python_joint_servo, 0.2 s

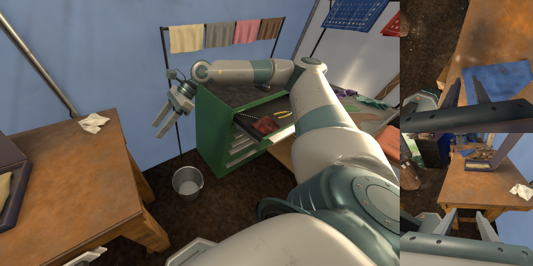R joints 94 54 -91 118 -64 50 -29, 535 -90 225, 2 72 -69, 100 -8 -5, 60. L joints 96 80 -100 44 -89 87 -99, 423 895 107, -2 5 -100, 89 45 0, 35. Torso joints 711. Base. Head -30 45. Camera 125 -39 587, 61 -35 -71, -50 -87 0
right.servo_j([1.648, 0.939, -1.581, 2.055, -1.112, 0.876, -0.499])
right.gripper.move(0.060)
left.servo_j([1.674, 1.405, -1.748, 0.777, -1.556, 1.518, -1.732])
left.gripper.move(0.035)
torso.move(0.711)
base.move(0.000, 0.000, 0.000)
head.move(-0.523, 0.784)

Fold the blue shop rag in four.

right.servo_j([1.599, 0.869, -1.547, 2.029, -1.110, 0.819, -0.577])
left.servo_j([1.658, 1.393, -1.750, 0.736, -1.544, 1.508, -1.744])
head.move(-0.522, 0.784)
